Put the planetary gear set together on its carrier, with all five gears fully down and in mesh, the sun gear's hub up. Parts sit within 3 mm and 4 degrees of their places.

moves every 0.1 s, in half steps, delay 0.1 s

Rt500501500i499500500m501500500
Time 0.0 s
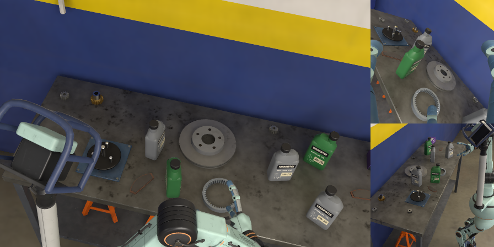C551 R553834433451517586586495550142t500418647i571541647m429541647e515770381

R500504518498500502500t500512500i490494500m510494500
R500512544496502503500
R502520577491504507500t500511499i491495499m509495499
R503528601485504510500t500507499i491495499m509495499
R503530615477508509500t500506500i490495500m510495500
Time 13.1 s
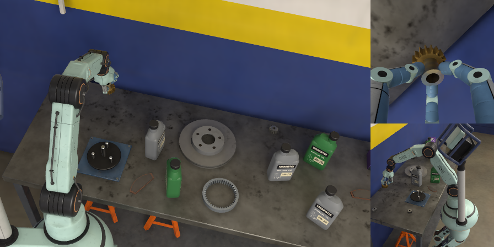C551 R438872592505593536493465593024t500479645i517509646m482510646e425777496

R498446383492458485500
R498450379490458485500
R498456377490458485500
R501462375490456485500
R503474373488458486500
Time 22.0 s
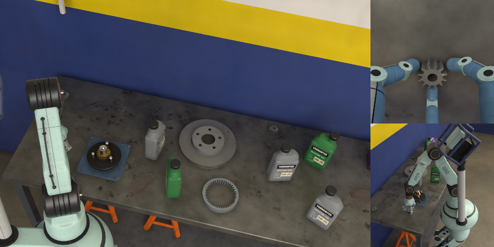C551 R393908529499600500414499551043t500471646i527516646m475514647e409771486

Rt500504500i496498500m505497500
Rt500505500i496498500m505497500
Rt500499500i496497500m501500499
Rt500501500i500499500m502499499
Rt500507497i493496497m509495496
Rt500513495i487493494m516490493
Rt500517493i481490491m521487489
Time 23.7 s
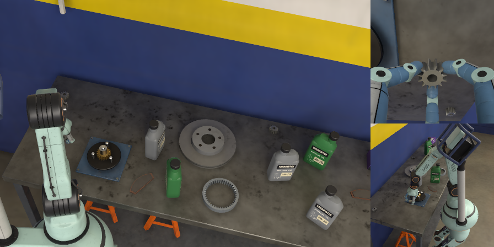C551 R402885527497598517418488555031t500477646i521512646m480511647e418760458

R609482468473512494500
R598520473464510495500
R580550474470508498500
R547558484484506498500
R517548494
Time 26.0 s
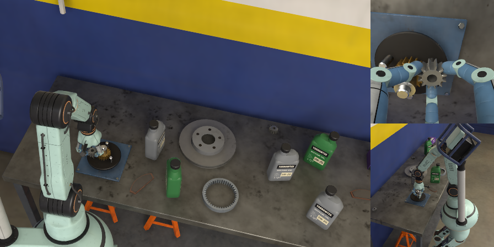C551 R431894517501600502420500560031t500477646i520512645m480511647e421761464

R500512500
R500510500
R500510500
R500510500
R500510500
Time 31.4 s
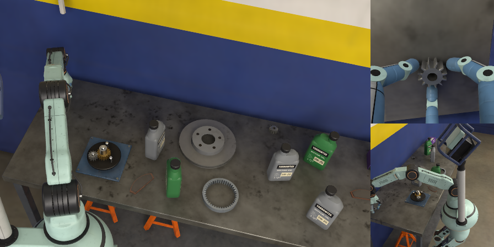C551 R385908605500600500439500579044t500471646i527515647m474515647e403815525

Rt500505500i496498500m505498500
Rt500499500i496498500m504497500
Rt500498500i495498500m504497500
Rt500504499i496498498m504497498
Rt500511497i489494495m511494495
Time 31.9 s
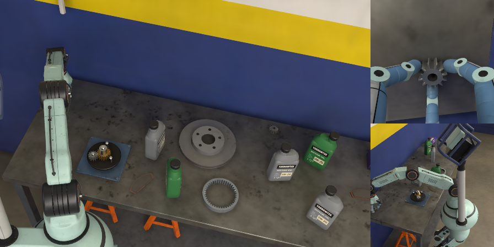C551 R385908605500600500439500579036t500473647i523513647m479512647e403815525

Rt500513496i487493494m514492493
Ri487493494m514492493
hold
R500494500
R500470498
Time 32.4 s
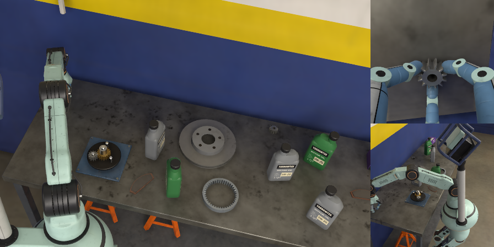C551 R385908605500600500439500579032t500476646i521512646m480512646e403815525

R505444493504500501500i488494495
R522422471516498502500
R541412447530496504500i486494494m514491493
R556416425538494505500t500512495i485493493m516490492
R564430414538492503500t500514494i483492492m518489490
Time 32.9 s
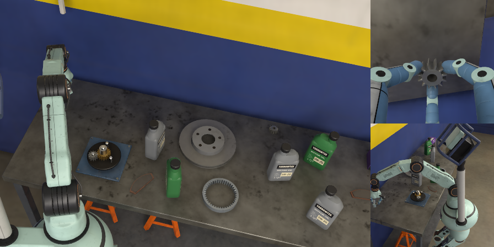C551 R389893600498599513438489577031t500476646i521512646m480512646e407795514

R567442410528492500500i482492492m519489490
R569450408515492496500
R571460409503492492500
R573466409495492491500
R575476405493492491500
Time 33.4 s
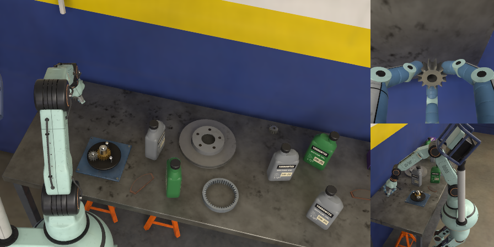C551 R408877576497594535432472568031t500477646i520512646m480511646e417768483

R577488403493494491500
R577500405489494490500
R577508403483492492500
R575520407471492494500
R574534413458494498500
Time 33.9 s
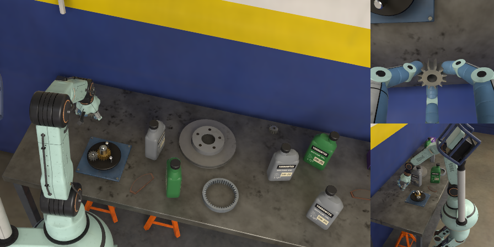C551 R429874550502596529425482564031t500477646i520512646m480511646e420761463

R562550430459496503500t500514494i483493492m519490491
R548564446469496504500
R526560469482498502500
R510546489492500499500
R500526498
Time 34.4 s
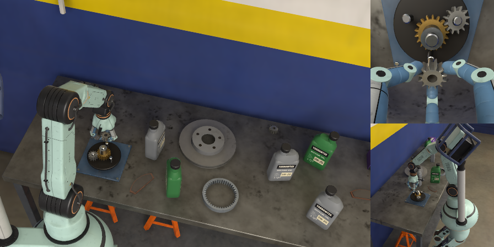C551 R444887532499600501422499563031t500477646i520512646m480512646e425764472

R500508500
R500500500
hold
hold
R500504500500498498500
R500510500502498498500
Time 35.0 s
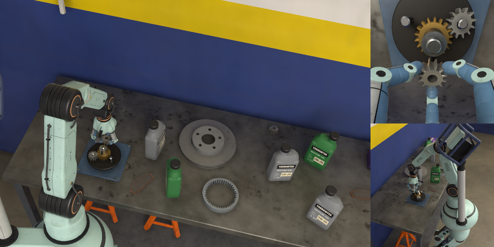C551 R444891532500600500422500563031t500477646i520513646m480512647e425765474

R498512500i483493492m519491490
R500510500
R500508500
R500510500
R500510500
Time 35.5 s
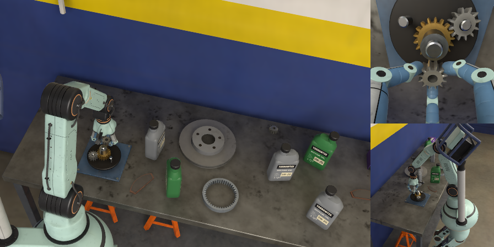C551 R444894532501600501422500562031t500477646i520513646m480512646e426766476

R500510500
R500510500
R500512500
R500512502
R500510502
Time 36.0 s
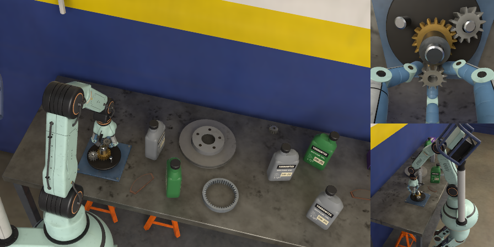C551 R444897532501600501422500562031t500477646i520513646m480512646e426767478

R500510500
R500510500
R500510500
R500510500
R500508502
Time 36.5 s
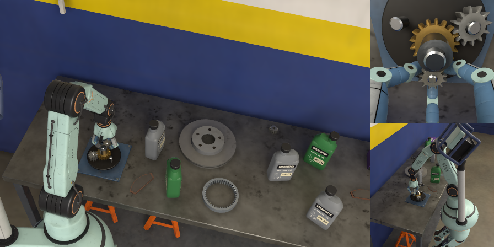C551 R444900532501600501422500562031t500477646i520513646m480512646e427768481

hold
Ri483494493m520491490
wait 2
Rt500507497i491497497m510495496
Rt500499500i499500500m500499500
R500500500t500498500i502501500m498501500
R500496500t500496500i503502500m497502500
R500474500t500490500i509505500m491506500
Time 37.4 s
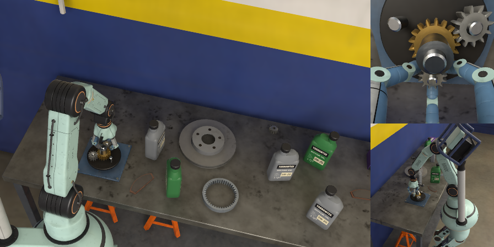C551 R444900532501600501422500562035t500475646i522514646m478513647e427768481

R502448502502502498500t500480500i518510500m482510499
R511422512508510497500t500484500i514507500m486508500
R525410524517520496500t500491500i508504500m492504500
R546422547529530494500
R566444565537538493500
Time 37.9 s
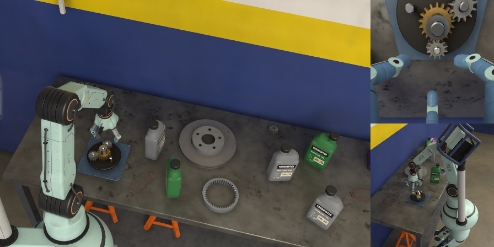C551 R448883536504599511429495570070t500457646i537522646m463522647e424763469

R578464577533544496500
R584478582524548501500
R586492584517550506500
R588502584513552508500
R590510583511552510500
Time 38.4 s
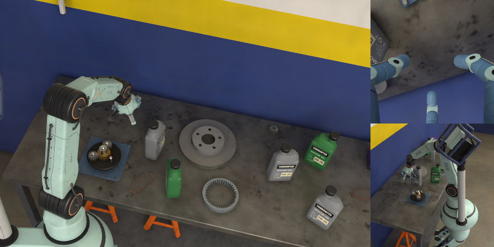C551 R470875558513595530465476591070t500457646i537522646m463522647e429765474

R590514583511550510500
R590518581513546508500
R589522576513544506500
R583524572511536506500
R574524562509528505500
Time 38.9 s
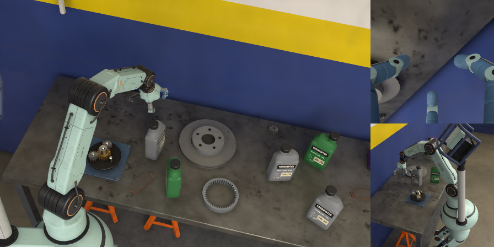C551 R494879580518593532509466594070t500457646i537522646m463522647e442778493

R558520548505520505500
R538514533504510503500
R518508517502504500500
hold
hold
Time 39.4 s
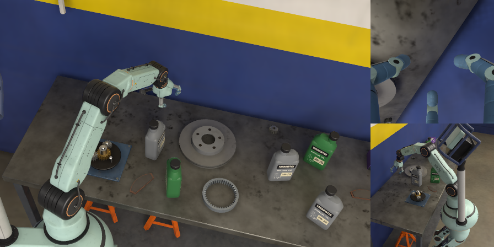C551 R505883590519593532522464591070t500457646i537522646m463522647e451789502

hold
hold
B500498500
B499496500
B498493500
B498490500
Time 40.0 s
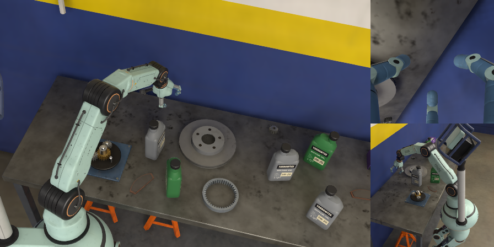C551 R506883590520593533522464590070t500457646i537522646m463522647e452789502

B497488500
B497485500
B496483500
B496480500
B495478499
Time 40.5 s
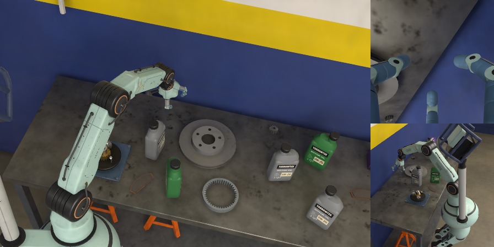C551 R513883588519593533522464590070t500457646i537522646m463522647e459789500

B495475499
B494473500
B494471500
B493470500
B493468500
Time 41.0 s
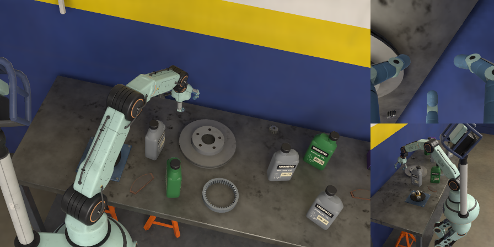C551 R527883585519593533522464590070t500457646i537522646m463522647e473789497

B493466500
B492465499
B492464499
B492463500
B492462500
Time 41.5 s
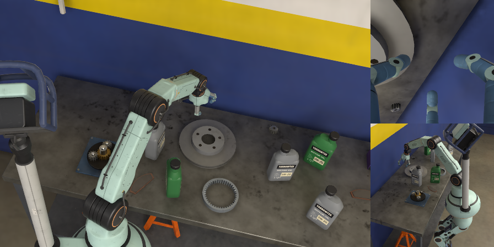C551 R546883581520593533522464590070t500457646i537522646m463522647e492789493

B491462500
B491461499
B491461499
B492460500
B492461500
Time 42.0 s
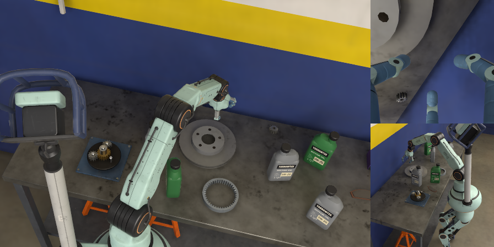C551 R568883576520593533522464590070t500457646i537522646m463522647e513789488

B491461500
B491462499
B492462499
B492463500
B492465500
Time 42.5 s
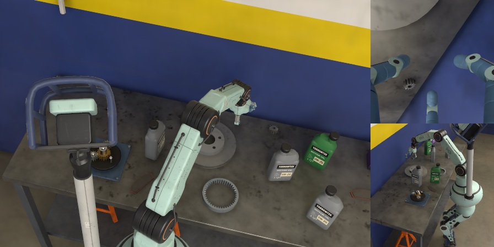C551 R590883571520593533523463590070t500457646i537522646m463522647e535789484

B492466500
B493467500
B494469500
B494470499
B494473499
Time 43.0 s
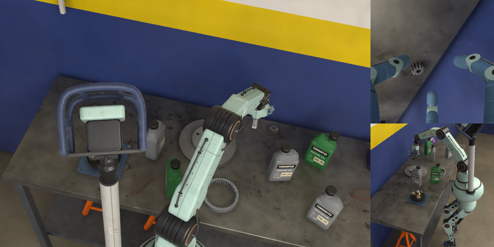C551 R608883567520593532523463590070t500457646i537522646m463522647e553789480

B494475500
B495477500
B495479500
B496482500
B497485500
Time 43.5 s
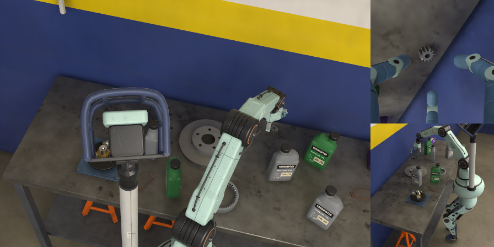C551 R622883564520593532523464590070t500457646i537522646m463522647e567789476

B497487500
B498490500
B498493500
B499495500
hold
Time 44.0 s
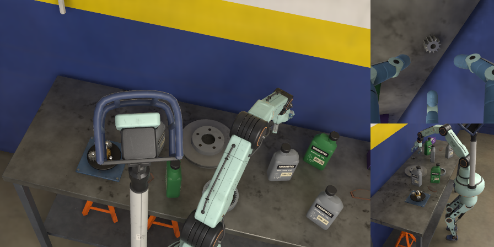C551 R628883562520593532523464590070t500457646i537522646m463522647e573789475

hold
hold
hold
hold
R508518515491500507500
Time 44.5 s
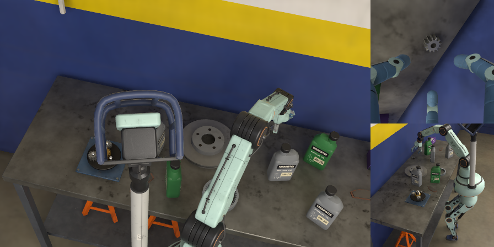C551 R629883562520593532523464590070t500457646i537522646m463522647e574789475

R516536528480500513500
R520544533472500516500
R518544529469500518500
R513544520476500515500
R507544509487500508500
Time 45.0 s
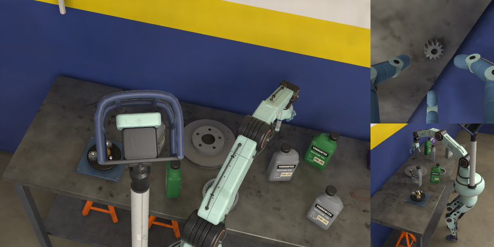C551 R632892568508599514526485595070t500457646i537522646m463522647e583810487

R502536502
R500518502
R500504500500500500500
hold
hold
